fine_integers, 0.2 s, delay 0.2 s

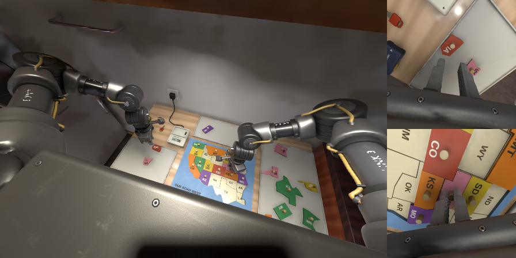R 383 -115 33, 0 -1 -100, 86 52 0, 10. L 380 330 114, 0 0 -100, -92 -40 0, 24. Base. Camera 119 19 728, 53 15 -83, 27 -96 0
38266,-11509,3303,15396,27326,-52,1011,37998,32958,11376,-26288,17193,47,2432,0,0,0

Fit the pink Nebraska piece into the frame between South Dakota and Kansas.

38279,-11512,3291,15401,27320,-50,2625,37993,32967,11390,-26284,17192,47,2432,1,0,-4
